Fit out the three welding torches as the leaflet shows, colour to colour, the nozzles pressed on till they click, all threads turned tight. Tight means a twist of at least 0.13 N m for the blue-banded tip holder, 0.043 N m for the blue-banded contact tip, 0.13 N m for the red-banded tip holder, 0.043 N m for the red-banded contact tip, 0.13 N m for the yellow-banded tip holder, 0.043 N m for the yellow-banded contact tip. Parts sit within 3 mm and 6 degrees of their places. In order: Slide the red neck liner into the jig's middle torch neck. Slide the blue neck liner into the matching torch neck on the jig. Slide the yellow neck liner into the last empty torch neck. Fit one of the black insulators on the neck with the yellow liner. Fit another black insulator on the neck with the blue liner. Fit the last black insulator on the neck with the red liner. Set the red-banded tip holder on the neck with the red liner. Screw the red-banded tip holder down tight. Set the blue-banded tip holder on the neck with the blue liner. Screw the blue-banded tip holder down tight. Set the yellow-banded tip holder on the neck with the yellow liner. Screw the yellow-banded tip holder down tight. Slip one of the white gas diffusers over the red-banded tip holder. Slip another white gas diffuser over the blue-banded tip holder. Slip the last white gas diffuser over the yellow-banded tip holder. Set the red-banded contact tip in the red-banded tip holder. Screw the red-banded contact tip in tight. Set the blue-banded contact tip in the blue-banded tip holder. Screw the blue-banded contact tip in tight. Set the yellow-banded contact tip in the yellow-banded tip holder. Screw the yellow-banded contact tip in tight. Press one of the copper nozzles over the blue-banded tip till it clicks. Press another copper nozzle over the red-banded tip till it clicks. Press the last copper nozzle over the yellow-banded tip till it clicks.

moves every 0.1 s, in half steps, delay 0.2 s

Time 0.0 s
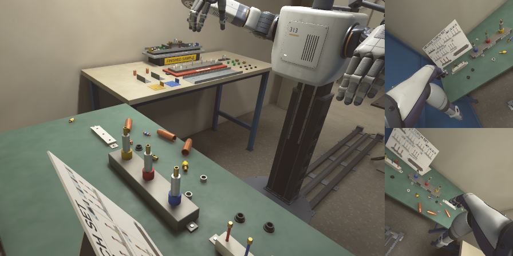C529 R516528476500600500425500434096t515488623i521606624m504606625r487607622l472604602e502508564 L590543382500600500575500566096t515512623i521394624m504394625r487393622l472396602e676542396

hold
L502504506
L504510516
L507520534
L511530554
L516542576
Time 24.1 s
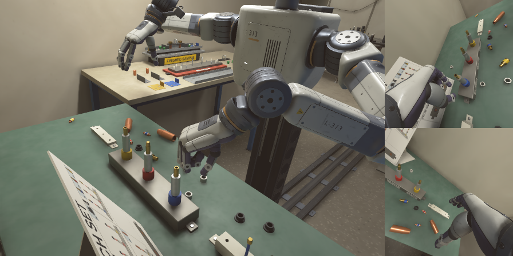C529 R461560465500600500425500434096t515488623i521606624m504606625r487607622l472604602e460536560 L510586359498600500598502482010t515471625i515435626m506456574r490460566l479461560e611560353

L586518416500558498500
L575530427500558498500e506494500
L557542445500550498500
L535550463500540498500
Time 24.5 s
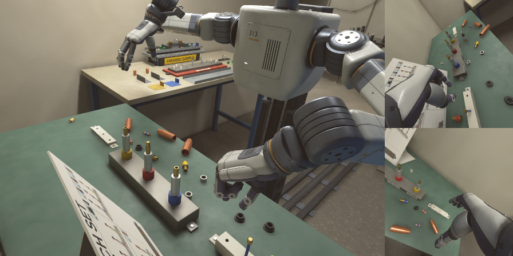C529 R461560465500600500425500434096t515488623i521606624m504606625r487607622l472604602e460536560 L528588341499600501583501445010t515471625i515435626m506456574r490460566l479461560e621557353

L518548484498528498500
L506536494498516498500
L502520498
hold
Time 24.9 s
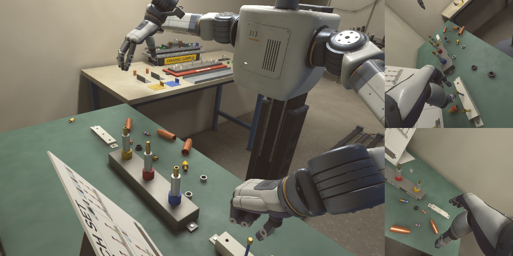C529 R461560465500600500425500434096t515488623i521606624m504606625r487607622l472604602e460536560 L535598334500600501567501426010t515471625i515435626m506456574r490460566l479461560e619559353

hold
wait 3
L500506502
L500512502
L500520502
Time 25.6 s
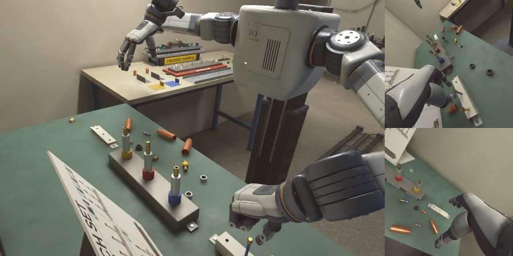C529 R461560465500600500425500434096t515488623i521606624m504606625r487607622l472604602e460536560 L535599334500600500566500425010t515471625i515435626m506456574r490460566l479461560e618559353

L500524500
L500522500498500502500
L500514500
L500506500
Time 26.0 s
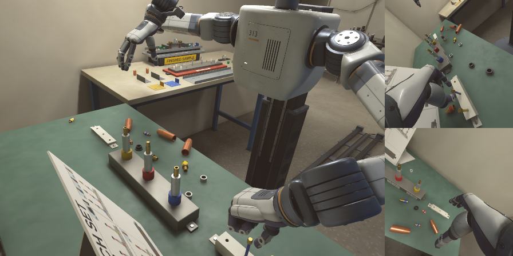C529 R461560465500600500425500434096t515488623i521606624m504606625r487607622l472604602e460536560 L535603335500600500566500425010t515471625i515435626m506456574r490460566l479461560e618561353

hold
hold
Lt500494500i500506500
hold
Li500506500
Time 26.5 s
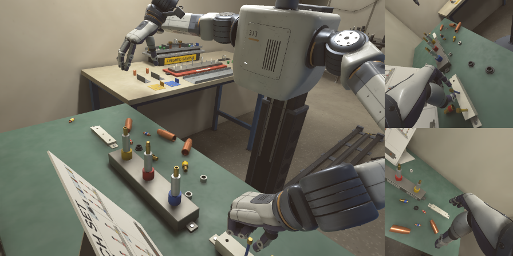C529 R461560465500600500425500434096t515488623i521606624m504606625r487607622l472604602e460536560 L535605334499600499566500425010t515471625i515435626m506456574r490460566l479461560e618561354

Lt500495500i501506500
Lt500495500i501506500
Lt500498499i501503499
Lt501494497i501507497m500500499r500500499l500500499
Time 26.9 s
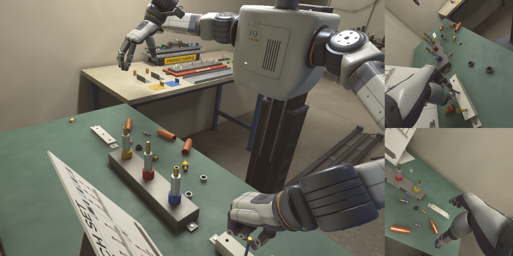C529 R461560465500600500425500434096t515488623i521606624m504606625r487607622l472604602e460536560 L535605334499600500566500425001t515465625i516442626m506456574r490460566l479461560e618561354

Lt501489496i502511496m501500497r500500497l500500497
Lt501488496i501511496
Lt501488496i502511496m500500497r500500497
Lm500500497r500500497l501499498
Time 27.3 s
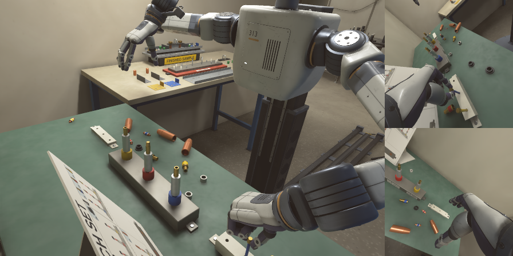C529 R461560465500600500425500434096t515488623i521606624m504606625r487607622l472604602e460536560 L535605334499600500566500425000t515464624i516443626m506456573r490460565l479461559e618561354

Li502511496m500500497l501499498
Lm500500497r500500497l501499498
L500498500m500500497r500500497l500500498
L500492500
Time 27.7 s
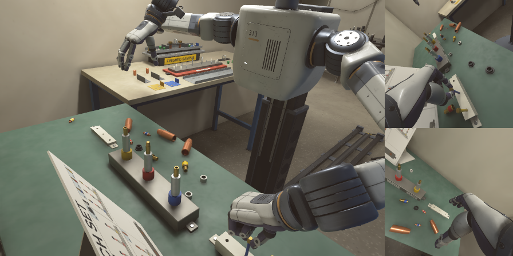C529 R461560465500600500425500434096t515488623i521606624m504606625r487607622l472604602e460536560 L535605334499600500566500425000t515464624i517443626m506456569r490460561l479460556e618561354

L500478500m500500497r500499498l500500498
L500464500
L500446500m500500497r500499498l500499498
L498424502
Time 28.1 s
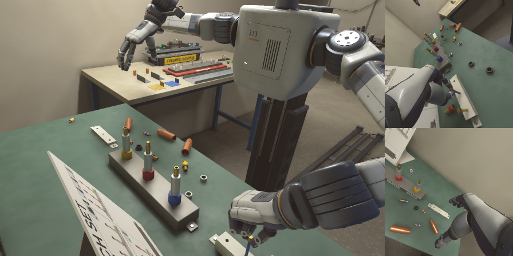C529 R461560465500600500425500434096t515488623i521606624m504606625r487607622l472604602e460536560 L535603334499600500566500425000t515464624i516443626m506456566r490460558l479460554e618561354

L490412510e490466488
L474408523m500499499r499498499l500499499
L455418541
L433434559
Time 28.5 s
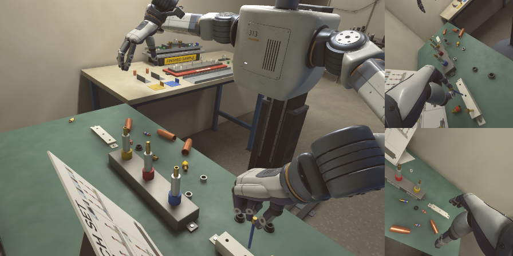C529 R461560465500600500425500434096t515488623i521606624m504606625r487607622l472604602e460536560 L534589335499600499566500425000t515464624i516443626m507456563r490459557l478459552e618556352

L415448574
L406456584
L406460584
L408462584e418486508
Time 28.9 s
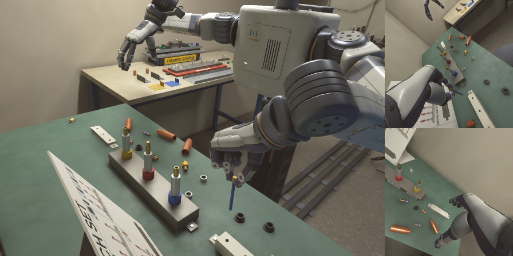C529 R461560465500600500425500434096t515488623i521606624m504606625r487607622l472604602e460536560 L522575346499600499566500425000t515464624i516443626m507455563r490457556l478458551e607553351

L417470576e426482509
L433480561
L455492541
L474500521
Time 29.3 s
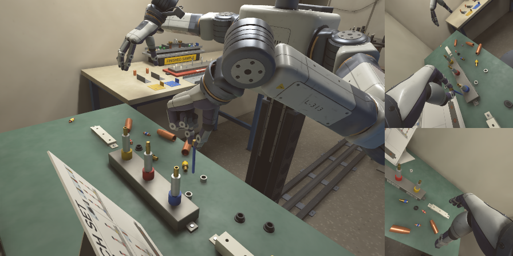C529 R461560465500600500425500434096t515488623i521606624m504606625r487607622l472604602e460536560 L504567363500600499566500425000t515464624i516443626m507455563r490457556l478458551e591550352

L490504510
hold
hold
hold
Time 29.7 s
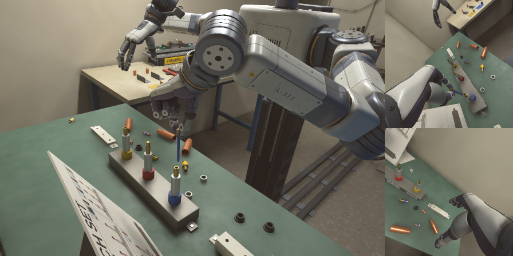C529 R461560465500600500425500434096t515488623i521606624m504606625r487607622l472604602e460536560 L497566369500600499566500425000t515464624i516443626m507455563r490457556l478458551e585550354

hold
hold
L500504498
L500508498502500502500t502489497
L500514498504500504500
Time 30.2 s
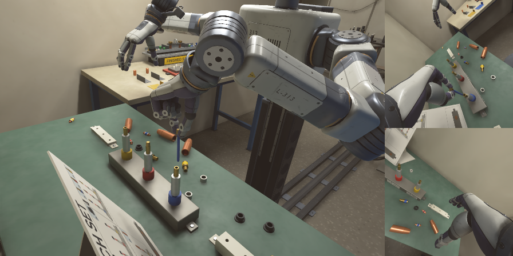C529 R461560465500600500425500434096t515488623i521606624m504606625r487607622l472604602e460536560 L497566369499600500566500425000t515464624i516443626m507455563r490457556l478458551e585550354

L500516498504500506500
L500516498
L500512498502500502500
hold
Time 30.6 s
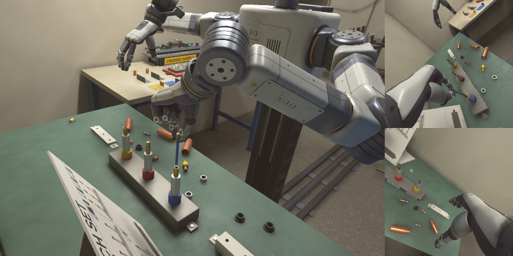C529 R461560465500600500425500434096t515488623i521606624m504606625r487607622l472604602e460536560 L497569369497600502566504425000t516464624i516444626m507455563r490457556l478458551e586552354

hold
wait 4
L502502500
L502504500
L502508500
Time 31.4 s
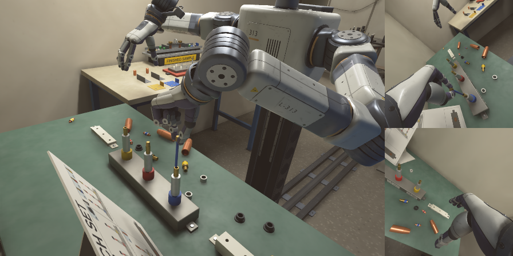C529 R461560465500600500425500434096t515488623i521606624m504606625r487607622l472604602e460536560 L497570368496600502566504425000t516464624i516444626m507455563r490457556l478458551e587553354

L500508500
L500508500
hold
hold
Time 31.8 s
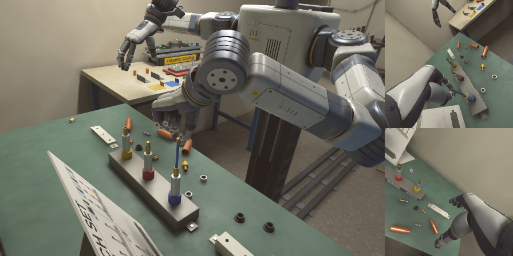C529 R461560465500600500425500434096t515488623i521606624m504606625r487607622l472604602e460536560 L497571368496600502566504425000t516464624i516444626m507455563r490457556l478458551e587554354

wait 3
L500504500
L500510500
L498522500498500498500
L498530500
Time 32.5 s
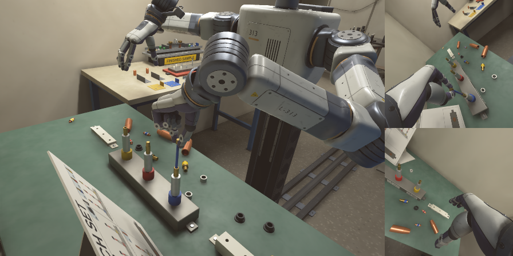C529 R461560465500600500425500434096t515488623i521606624m504606625r487607622l472604602e460536560 L497572368496600502566504425000t516464624i516444626m507455563r490457556l478458551e587554354

L498536500
L500540500
L500542500
L500542500
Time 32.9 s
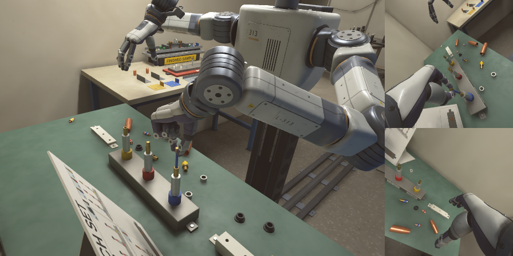C529 R461560465500600500425500434096t515488623i521606624m504606625r487607622l472604602e460536560 L497579368497600502566503425000t516464624i516444626m507455563r490457556l478458551e588556354

L500536500
L500530500
L500520500
L500510500
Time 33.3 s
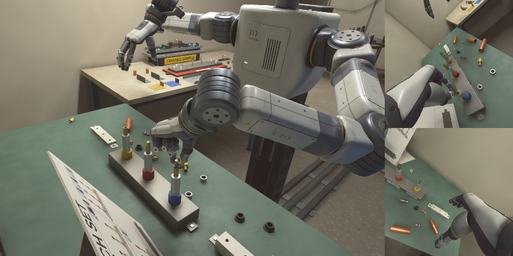C529 R461560465500600500425500434096t515488623i521606624m504606625r487607622l472604602e460536560 L497587368497600502566503425000t516464624i516444626m507455563r490457556l478458551e589560355

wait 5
Lt501494498i501506498
Lt501500500i500501500
Lt500502500i500498500
L500502500t500504500i500496500
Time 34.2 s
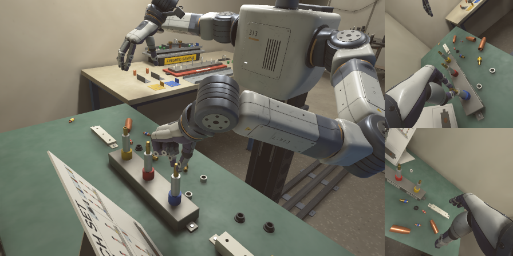C529 R461560465500600500425500434096t515488623i521606624m504606625r487607622l472604602e460536560 L497588368497600501566503425000t516464624i516443626m507455563r490457556l478458551e589561356

Lt499507500i499493500m500500502r500501502l500501501
Li499493500m500500504r501503503l501502505
Lt499503500i499496500m500500505r500502506l500501503
Lm500503506r500501504l501502505
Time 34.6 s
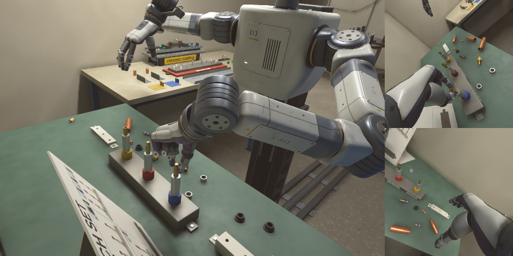C529 R461560465500600500425500434096t515488623i521606624m504606625r487607622l472604602e460536560 L497589369497600501566503425006t516468624i516439626m507455563r490458556l478458551e589562356

Lm500501506r500500503l501501504
Lr500500502
Lm500499503r500500502
Lm500500502r500500502l500500502
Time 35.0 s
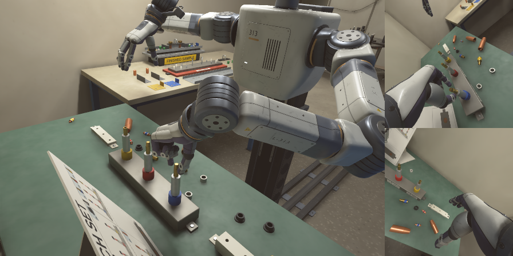C529 R461560465500600500425500434096t515488623i521606624m504606625r487607622l472604602e460536560 L497589369497600501566503425010t515471624i515435626m507457570r490460562l478461557e589562356

L500496500r500500502
L500488500m499500501r500500502
L502476498r500500502
L504460496
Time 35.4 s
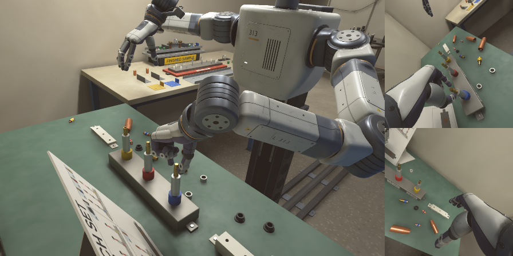C529 R461560465500600500425500434096t515488623i521606624m504606625r487607622l472604602e460536560 L497588368497600501566503425010t515471624i515435626m507457573r490460565l479461560e589561356

L516452486500500498500m500500501
L531458471e522472486
L553482451498500498500
L573508433
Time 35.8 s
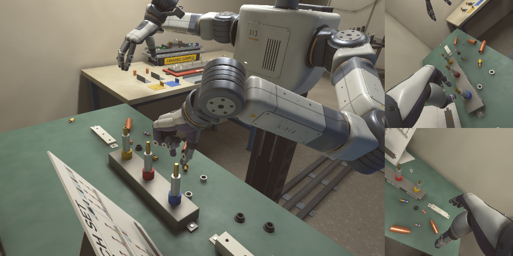C529 R461560465500600500425500434096t515488623i521606624m504606625r487607622l472604602e460536560 L499580367498600501566503425010t515471624i515435626m506457574r490460566l479461560e589558355

L584528422
L590540416500500498500
L590542416
L588542416
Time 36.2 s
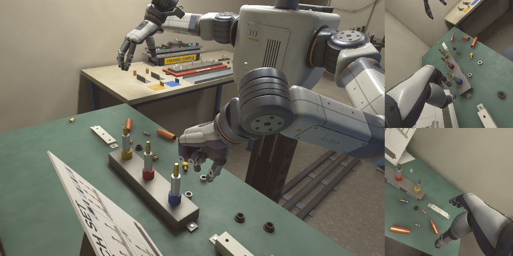C529 R461560465500600500425500434096t515488623i521606624m504606625r487607622l472604602e460536560 L514582353498600501566502425010t515471624i515435626m506457574r490460566l479461560e601557352

L588542418498500498500e558494501
L586542420e550492501
L577540428
L561540443500500498500
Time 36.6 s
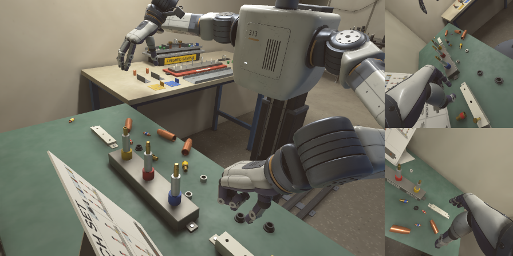C529 R461560465500600500425500434096t515488623i521606624m504606625r487607622l472604602e460536560 L530590338499600500566501425010t515471624i515435626m506457574r490460566l479461560e614557352

L539532463
L522522480
L508512492
hold
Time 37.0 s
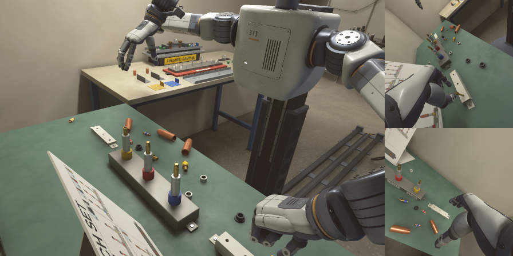C529 R461560465500600500425500434096t515488623i521606624m504606625r487607622l472604602e460536560 L543598326499600500566500425010t515471624i515435626m506457574r490460566l479461560e620557353

hold
hold
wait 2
L500506502
L500512502
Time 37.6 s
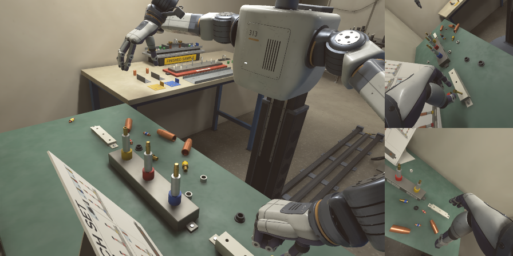C529 R461560465500600500425500434096t515488623i521606624m504606625r487607622l472604602e460536560 L544599325500600500566500425010t515471624i515435626m506457574r490460566l479461560e621558353

L500520502500498498500
L500524500
L500522500
L500514500
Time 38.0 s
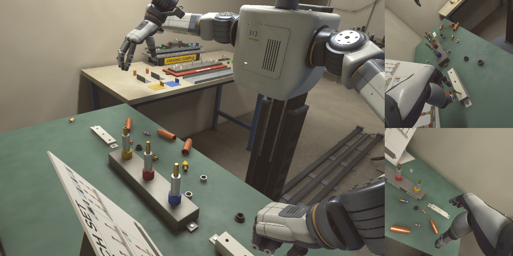C529 R461560465500600500425500434096t515488623i521606624m504606625r487607622l472604602e460536560 L544602325501600500567499425010t515471624i515435626m506457574r490460566l479461560e621558353

hold
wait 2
Lt500495500i500506500
L500500500
Lt500495500i500507500
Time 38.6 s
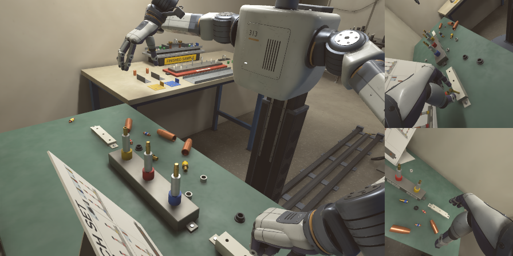C529 R461560465500600500425500434096t515488623i521606624m504606625r487607622l472604602e460536560 L544605325501600500567499425010t515471624i515435626m506457574r490460566l479461560e621559353

Lt500495500i501507500
Lt500495500i501507500
Lt500499499i501504499
Lt501495498i501507497m500500499r500500499l500500499
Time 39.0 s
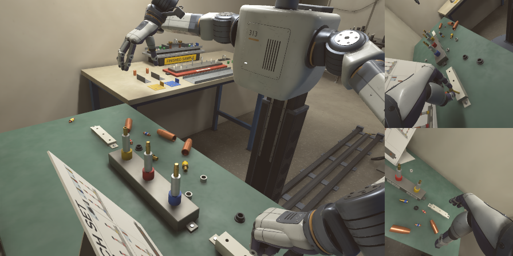C529 R461560465500600500425500434096t515488623i521606624m504606625r487607622l472604602e460536560 L544605325501600500567499425002t515466625i516442626m506457574r490460566l479461560e621559353

Lt501490496i502511495m500500497r500500497l500500497
Lt502485495l501500497
Lm500500497r500500497
Lt502485496i502512496m500500497r500500497l501499498
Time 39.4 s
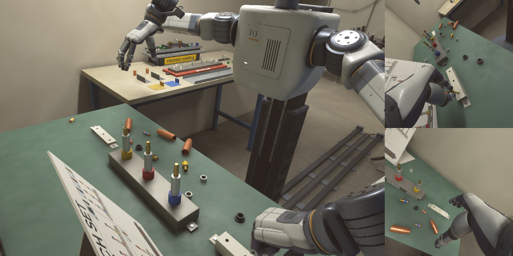C529 R461560465500600500425500434096t515488623i521606624m504606625r487607622l472604602e460536560 L544605325501600500567499425001t515467625i516446626m506457573r490460565l478461559e621559353

Li502514496m500500497l501500498
Lt501488497i502515495m500500497r500500497l500500498
Lm500500497r500500497l500500498
hold
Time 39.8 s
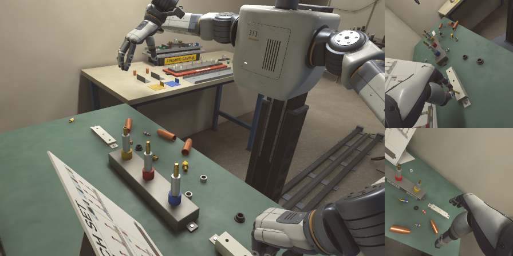C529 R461560465500600500425500434096t515488623i521606624m504606625r487607622l472604602e460536560 L544605325501600500567499425000t515464624i516444626m506456569r490460561l479460556e621559353

L500498500m500500497r500499497l500499498
L500492500
L500480500i502513495m500500497l500499498
L500466500
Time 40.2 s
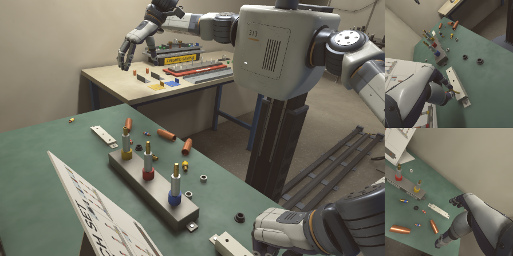C529 R461560465500600500425500434096t515488623i521606624m504606625r487607622l472604602e460536560 L544605325501600500567499425000t515465625i516445626m506456566r490460558l479460553e621559353

L500446500m500499498r499499499l500499499
L500426500
L498408502e496464490
L496396504r500498499
